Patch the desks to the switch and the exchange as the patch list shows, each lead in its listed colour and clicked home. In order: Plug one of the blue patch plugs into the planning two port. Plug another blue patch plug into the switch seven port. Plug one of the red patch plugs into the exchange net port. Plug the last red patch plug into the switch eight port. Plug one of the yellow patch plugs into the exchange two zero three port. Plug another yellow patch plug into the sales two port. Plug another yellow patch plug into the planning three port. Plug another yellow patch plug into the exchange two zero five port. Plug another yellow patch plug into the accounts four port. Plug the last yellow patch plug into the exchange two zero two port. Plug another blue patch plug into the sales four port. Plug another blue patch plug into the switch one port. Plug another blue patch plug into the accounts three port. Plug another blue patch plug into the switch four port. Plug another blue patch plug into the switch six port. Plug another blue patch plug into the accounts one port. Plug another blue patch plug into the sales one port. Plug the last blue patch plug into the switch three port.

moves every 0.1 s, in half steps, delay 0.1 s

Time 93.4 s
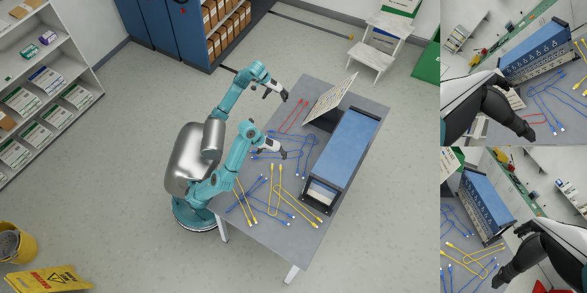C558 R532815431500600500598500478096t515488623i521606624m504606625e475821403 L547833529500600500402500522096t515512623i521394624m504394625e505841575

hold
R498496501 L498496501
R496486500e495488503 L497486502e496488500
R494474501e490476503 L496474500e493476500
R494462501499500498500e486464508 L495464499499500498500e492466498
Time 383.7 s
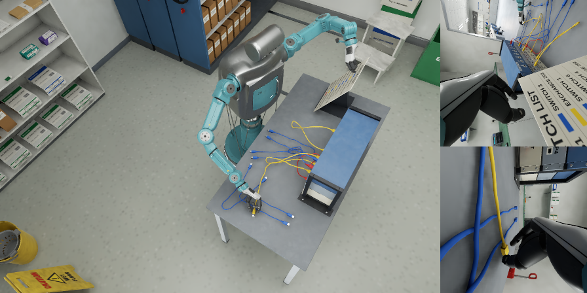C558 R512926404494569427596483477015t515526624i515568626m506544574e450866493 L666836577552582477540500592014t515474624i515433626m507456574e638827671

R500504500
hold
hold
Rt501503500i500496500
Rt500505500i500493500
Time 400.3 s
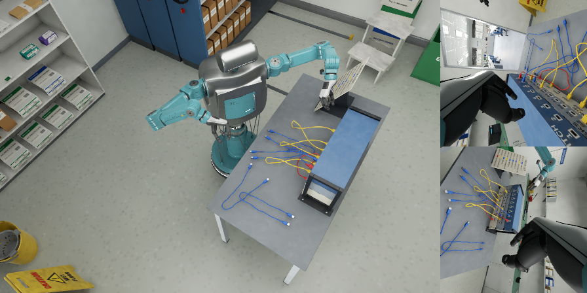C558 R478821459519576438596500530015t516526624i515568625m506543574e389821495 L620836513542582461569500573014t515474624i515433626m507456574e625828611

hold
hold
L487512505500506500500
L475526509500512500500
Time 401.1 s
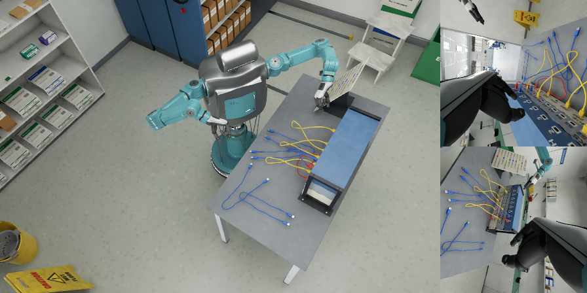C558 R478821459519576438596500529015t516526624i515568625m506543574e389821495 L612843516532582453583500556014t515474624i515433626m507456574e623827616

L471532514503538501500
L469532513503538501500
L469534513501538502500
L469534513501540502500
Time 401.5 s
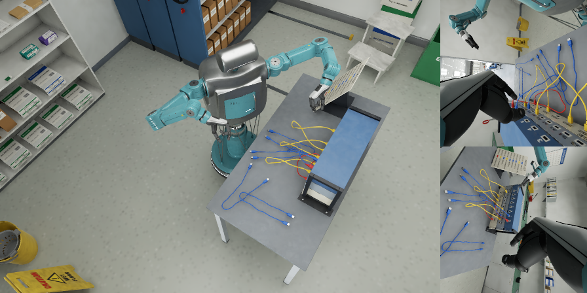C558 R478821459519576438596500529015t516526624i515568625m506543574e389821495 L605850519517583447595500531014t515474624i515433626m507456574e622827617

L469534513503540501500
L468536512503538501500
L468536512503538501500
L469534513503538501500
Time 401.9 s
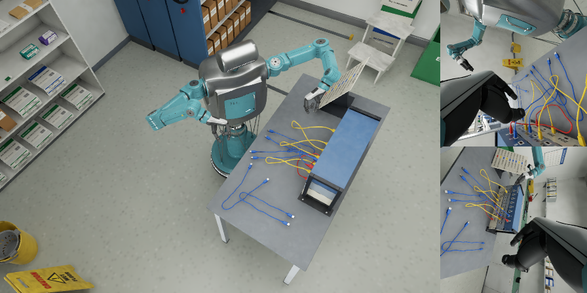C558 R478821459519576438596500529015t516526624i515568625m506543574e389821495 L598858522501584446600500503014t515474624i515433626m507456574e623828614

L470532512502538499500
L469532511502538499500
L469532511504540500500
L471532510504540500500
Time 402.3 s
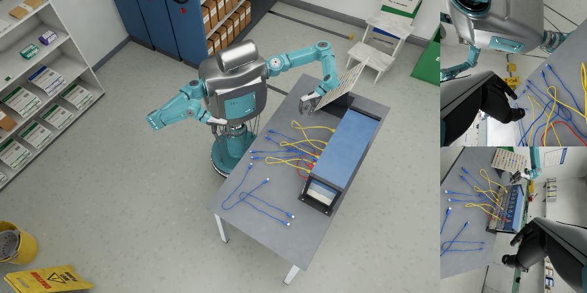C558 R478821459519576438596500529015t516526624i515568625m506543574e389821495 L591864524486585449597500474014t515474624i515433626m507456574e625830609

L471532510502538499500
L471532510502538499500
L469530511502538499500
L471530510502538499500
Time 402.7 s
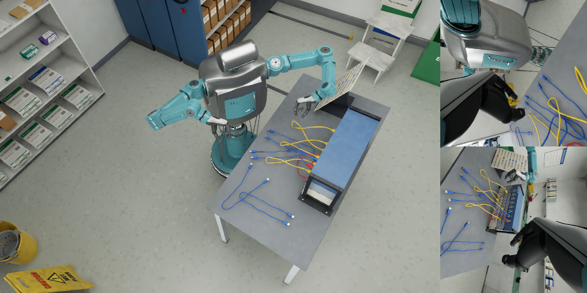C558 R478821459519576438596500529015t516526624i515568625m506543574e389821495 L584871527473585456585500448014t515474624i515433626m507456574e627833601

L471532510502538499500
L471532510502538499500
L469532511502538499500
L468530509501538497500
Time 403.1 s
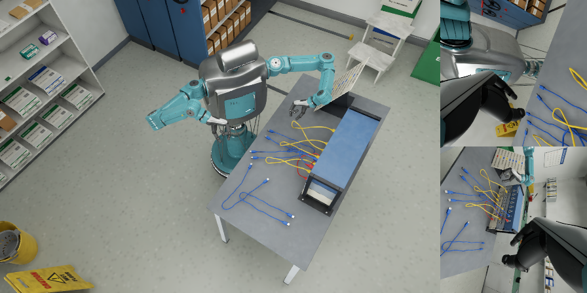C558 R478821459519576438596500529015t516526624i515568625m506543574e389821495 L577878529462586466567500426014t515474624i515433626m507456574e628837592

L468530509501538497500e499514454
L468532509502538499500
L468532509502538499500
L468534509501540497500
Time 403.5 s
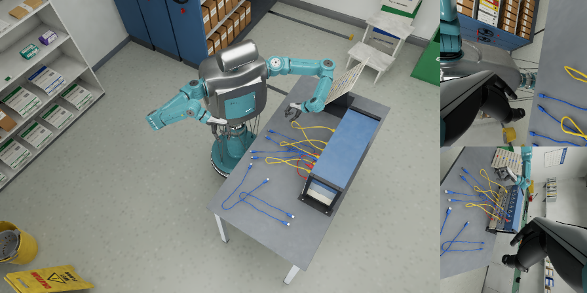C558 R478821459519576438596500529015t516526624i515568625m506543574e389821496 L570885532455587478544500410014t515474624i515433626m507456574e627841582

L467534510501540497500
L467534510501538497500
L467534510501538497500
L468534509501538497500
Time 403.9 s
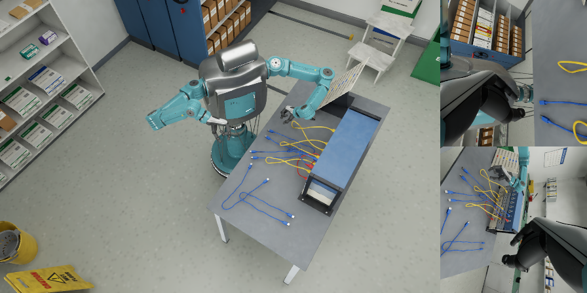C558 R478821459519576438596500529015t516526624i515568625m506543574e389821495 L563892534452588492516500401014t515474624i515433626m507456574e624847571

L468534509499538498500e480520449
L470536508499538498500
L472536507499538498500
L472538507501538497500
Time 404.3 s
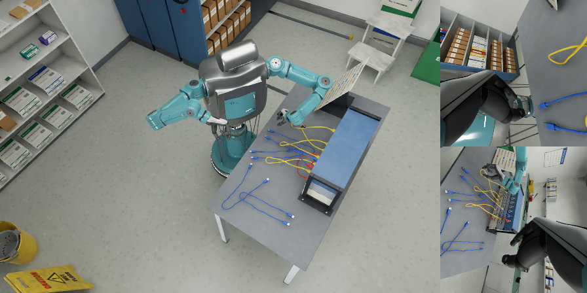C558 R478821459519576438596500529015t516526624i515568625m506543574e389821495 L556900537453588506488500401014t515474624i515433626m507456574e619852561

L473540506501536497500
L475540505499534498500
L480540505499530498500
L484540504499526498500
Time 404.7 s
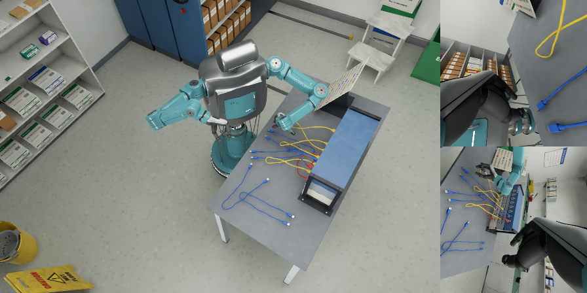C558 R478821459519576438596500529015t516526624i515568625m506543574e389821495 L551908538457589517463500407014t515474624i515433626m507456574e613858552

L487546505
L490548503500504500500
L495532503
hold
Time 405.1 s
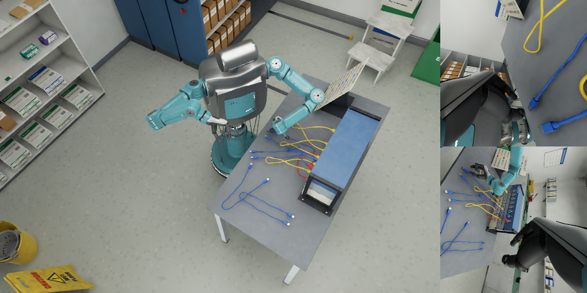C558 R478821459519576438596500529015t516526624i515568625m506543574e389821495 L549917539459589520457501410014t515474624i515433626m507456574e609863550

hold
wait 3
L501500497
hold
hold
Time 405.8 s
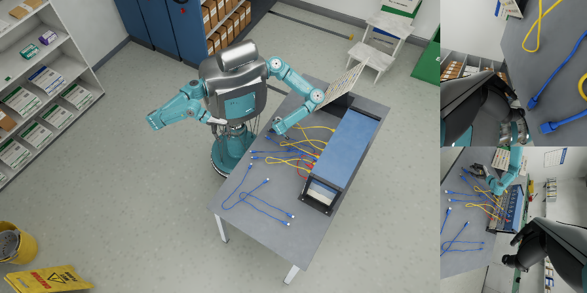C558 R478821459519576438596500529015t516526624i515568625m506543574e389821496 L549917539459589520458500409014t515474624i515433626m507456574e609863550

hold
L503518501500500504500e505500504
L504536502502498511500
L504540502
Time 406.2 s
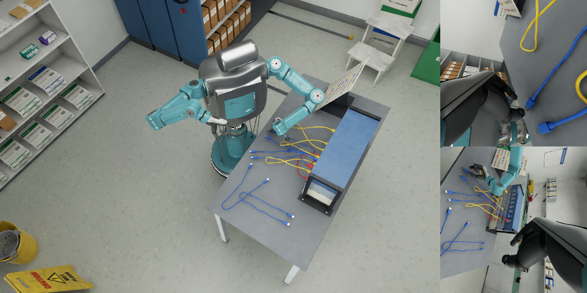C558 R478821459519576438596500529015t516526624i515568625m506543574e389821495 L550921539455587520458499409014t515474624i515433626m507456574e610864551

L504534502
L501528502500500500500
L501524502
L500514500
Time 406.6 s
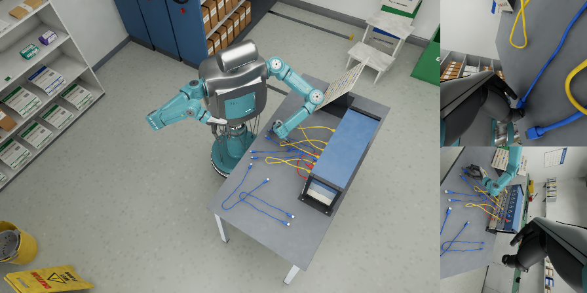C558 R478821459519576438596500529015t516526624i515568625m506543574e389821495 L550927540454587521458499409014t515474624i515433626m507456574e609866552

hold
hold
L500500500t500495500i500506500
hold
Lt500495500i501506500
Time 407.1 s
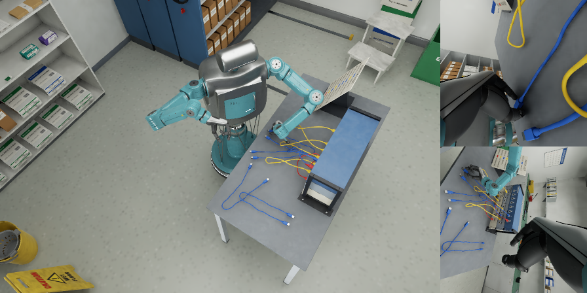C558 R478821459519576438596500529015t516526624i515568625m506543574e389821495 L550928540454587520458499409009t515470624i515436626m507456574e609867552

Lt500496500i501507500
Lt500496500i501506500
Lt500496500i501507500
Lt500496499i501507498
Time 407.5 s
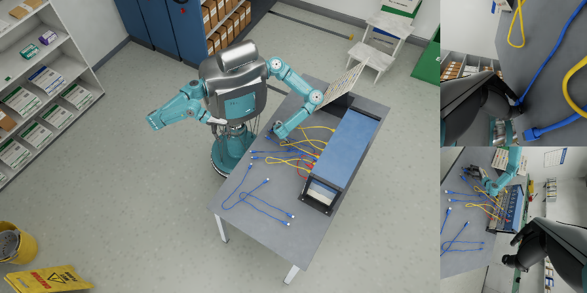C558 R478821459519576438596500529015t516526624i515568625m506543574e389821495 L550927540454587520458499409004t515467625i516440627m507456574e609867553

Lt501485495i503517493m500501497
Lt503475489i505526487
Lt502478492i504521491m500500497
Lt501487495i502513495m500500497
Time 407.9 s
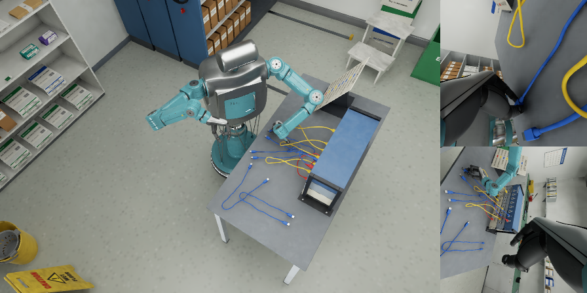C558 R478821459519576438596500529015t516526624i515568625m506543574e389821495 L550927540454587520458499409002t516466624i517442625m507457572e609867553

Lt501487496i502514495m500500497
Lt502484494i501517493m500500497
Lt503485495i502515494m500500497
Lt502483494i502516493m500500497
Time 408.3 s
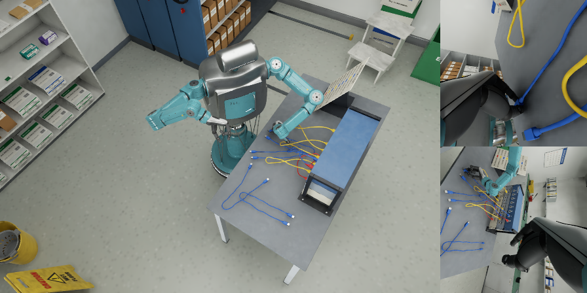C558 R478821459519576438596500529015t516526624i515568625m506543574e389821495 L550927540454587520458499409002t515467624i517442626m507456568e609867552

Lt503480493i503519492m500500497
Lt503482494i503517493m500500497
Lt502487496i502512496m500500497
L503490498t502485495i501515494m500499498
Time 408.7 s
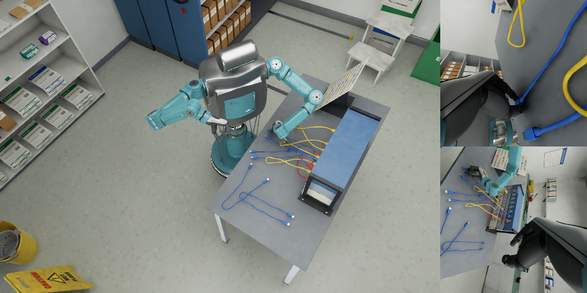C558 R478821459519576438596500529015t516526624i515568625m506543574e389821495 L550927540454587520458499409002t515466624i518442625m507456564e609867552

L503468498t503482494i502518493m500499498
L505444497t502488496i501513495
L508428498
L509414495t502486496i500514495
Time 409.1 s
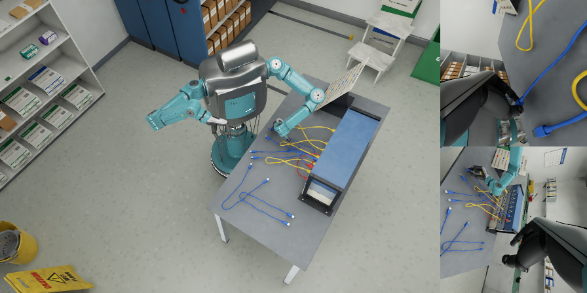C558 R478821459519576438596500529015t516526624i515568625m506543574e389821495 L551917539454587520458499409003t516467624i516442625m507455563e612862553

L509404495t503483494i503516494e517454493
L511396496502498499500t503480493i504519493e520444495
L514392496502492499500t503478492i504522491e522430499
L516392496501484502500t503476490i503525488e524428509
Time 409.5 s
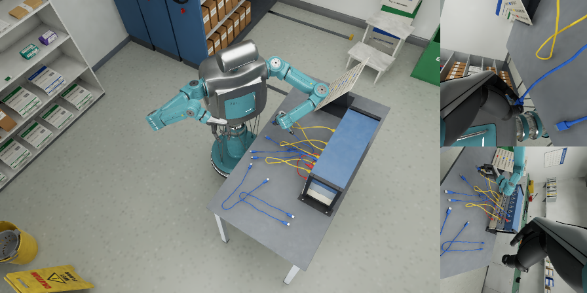C558 R478821459519576438596500529015t516526624i515568625m506543574e389821495 L554895538455587519461499408002t516466624i519442626m507455562e616850552

L518394495501474502500t504474489i502528486e527436524
L519402496501466502500
L519416496503462501500i504527487
L519430496503460501500t504473488
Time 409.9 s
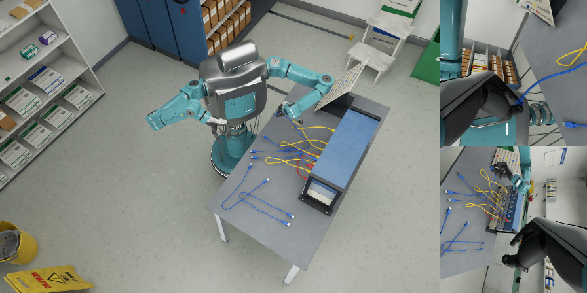C558 R478821459519576438596500529015t516526624i515568625m506543574e389821495 L557875537451587508482499402002t516466624i516442626m507455562e621839558

L517444497500460500500
L515456498500462500500t503476490i504524489
L515464498501462502500t502484494i502517493
L515472498501462502500t502489496i501513495
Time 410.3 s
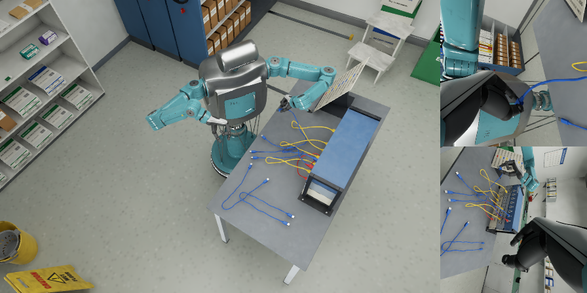C558 R478821459520576438596500530015t516526624i515568625m506543574e389821495 L561865536451587494511499401002t516466624i516442626m507455562e625835568

L515478498500462500500i502512496
L515486498502462499500
L513490499502460499500
L513494499500460500500
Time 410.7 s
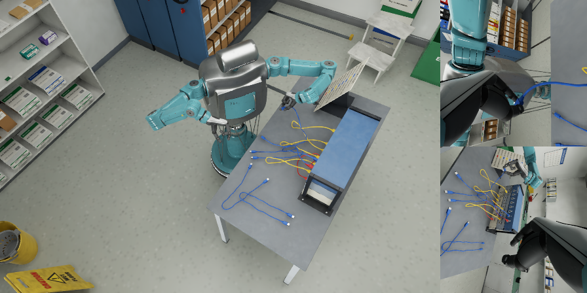C558 R478821459519576438596500530015t516526624i515568625m506543574e389821495 L564861535455587481539500408003t517466624i516442626m507455562e627833578

L513494499500462500500
L514496496500462500500
L514498496500462500500
L514500496500462500500
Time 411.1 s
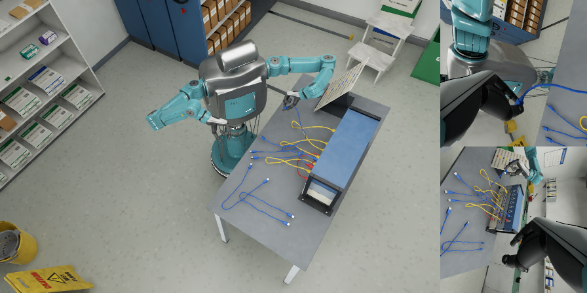C558 R478821459519576438596500530015t516526624i515568625m506543574e389821495 L567860534462587469563500423003t517466624i516442626m507455562e628832589

L512502497500462500500
L514502496500460500500
L514504496500460500500
L514504496500462500500
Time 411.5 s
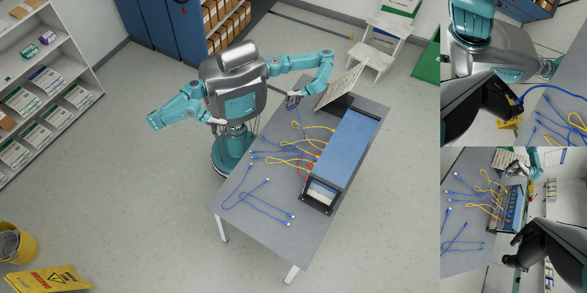C558 R478821459519576438596500530015t516526624i515568625m506543574e389821495 L571861533473587459583500444003t517466624i516442626m507455562e627831599

L514506496500462500500
L516506496500462500500t500488497i502513495
L516508496500462500500
L515510494500462500500
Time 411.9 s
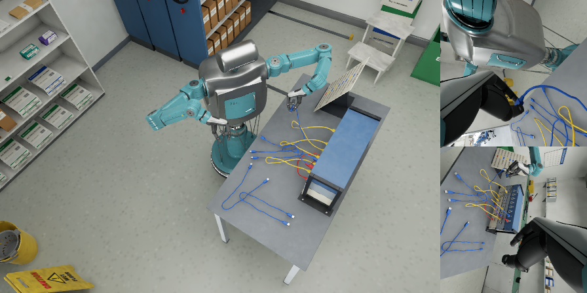C558 R478821459519576438596500530015t516526624i515568625m506543574e389821495 L574862532485587454595500469003t516467624i516442625m507455562e625830609

L517512493500460500500
L517512493500460500500
L517514493500462500500
L517516493500462500500
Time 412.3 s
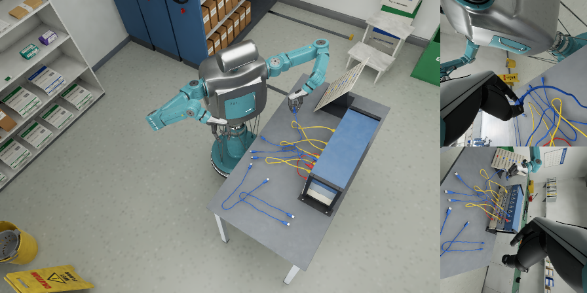C558 R478821459519576438596500529015t516526624i515568625m506543574e389821495 L578865530499587452600499498003t516467624i516442625m507455562e622829617

L518516492500462500500e489502529
L520518491500462500500
L521520488500462500500
L521524488500460500500
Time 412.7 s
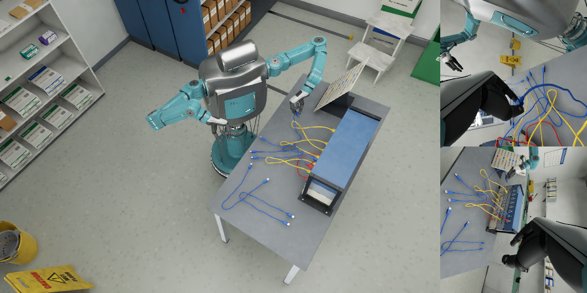C558 R478821459519576438596500530015t516526624i515568625m506543574e389821495 L583869528513588454597500526003t516467624i516442625m507455562e620828622

L523524487500460500500t501485495i502514495
L527526487500462500500t502483494i503516494
L529528483501462502500t502480493i504519493
L533530481501462502500t502478492i504522491
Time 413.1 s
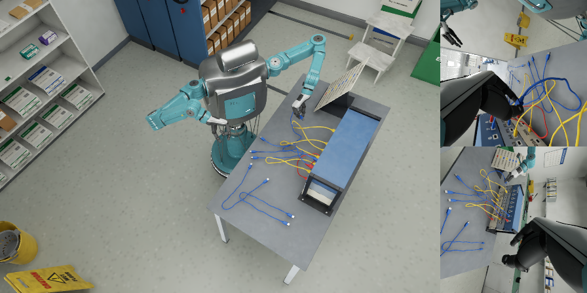C558 R478821459519576438596500529015t516526624i515568625m506543574e389821495 L589875525525588460585500552003t516466624i517442626m507455562e620827623

L534530478500462500500t502475490i503525489
L537532476499460498500t504473488i502527486
L542536473499460498500
L553540467500466500500
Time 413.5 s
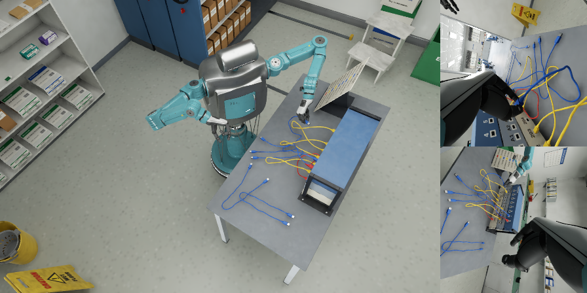C558 R478821459519576438596500529015t516526624i515568625m506543574e389821495 L597882520536588468567500574002t515466624i516442626m507455562e622828619

L564546459500476500500i505527487
L569546456499486498500
L567542457
L560536461
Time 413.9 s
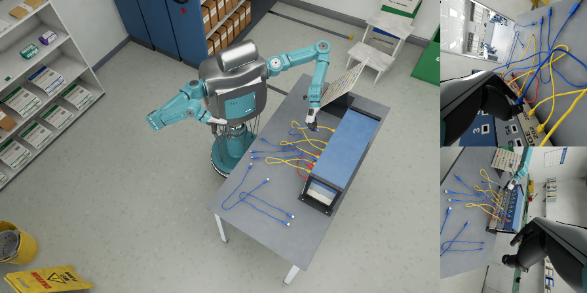C558 R478821459519576438596500529015t516526624i515568625m506543574e389821495 L611891511539588473557500582002t516465624i516442626m507455562e625831611

L554530465500500500500
L545524470
L536518475t503477491i505524489
L525512483t502484494i503517493
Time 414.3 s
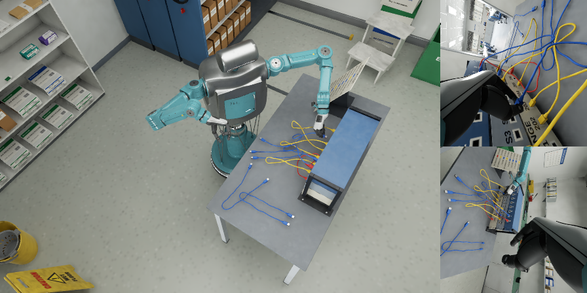C558 R478821459519576438596500529015t516526624i515568625m506543574e389821495 L621897505539588473558500582002t516465624i516442626m507455562e626834605

L512506493t501489497i502513496
hold
hold
Li502513495
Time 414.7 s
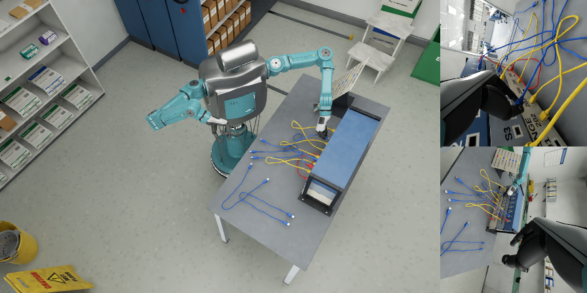C558 R478821459519576438596500529015t516526624i515568625m506543574e389821495 L623897504539588473557500582003t517467624i516442626m507455562e626835604

hold
hold
hold
hold
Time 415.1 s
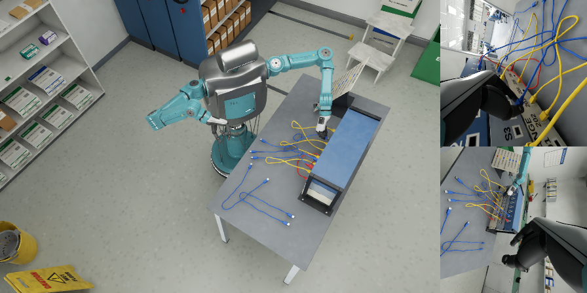C558 R478821459519576438596500529015t516526624i515568625m506543574e389821495 L623897504539588473557500582003t517467624i516442626m507455562e626835604

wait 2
L502500496498502501500
L506498494
L506498494498502501500
L506498494498502501500t500487496
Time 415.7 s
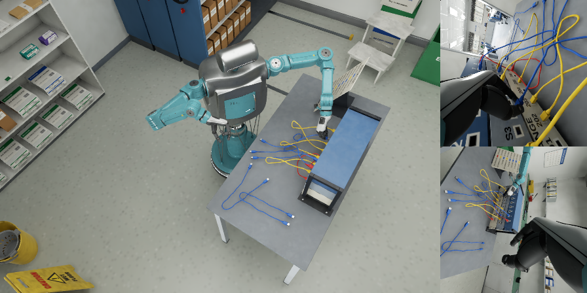C558 R478821459519576438596500529015t516526624i515568625m506543574e389821495 L624897503538588471558501581003t517467624i516442626m507455562e626835604

L508500493
L508500493
L509500492
L509500492
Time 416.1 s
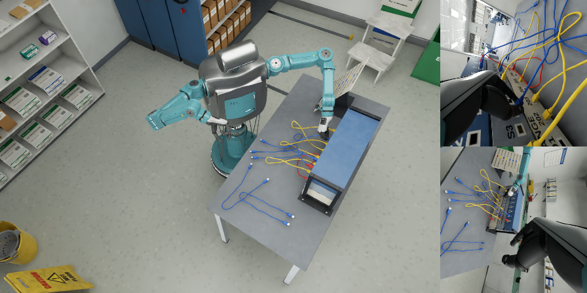C558 R478821459519576438596500529015t516526624i515568625m506543574e389821495 L625897501538588471559501581003t516467624i516442626m507455562e627835603

L508500493
L509500495
L510500494t500486495i502514495
L510500494t500483494i503517494
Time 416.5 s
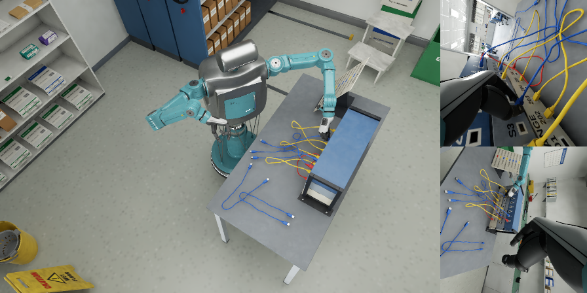C558 R478821459519576438596500529015t516526624i515568625m506543574e389821495 L626897500538588471559501581003t517466624i516442626m507455562e627836601

Lt500480492i504519492
Lt500478491i504522490
Lt500476490i504525488
Lt500474489i502527487
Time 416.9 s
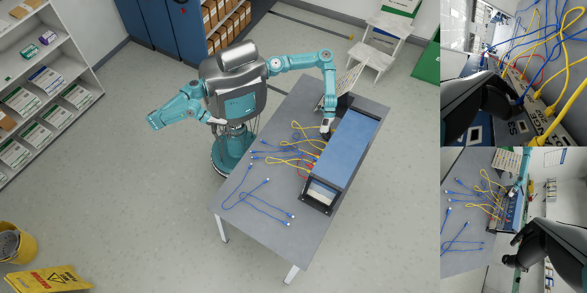C558 R478821459519576438596500529015t516526624i515568625m506543574e389821495 L627897500538588471559501581002t517466624i519442626m507455562e627836601

hold
Lt501474489
hold
hold
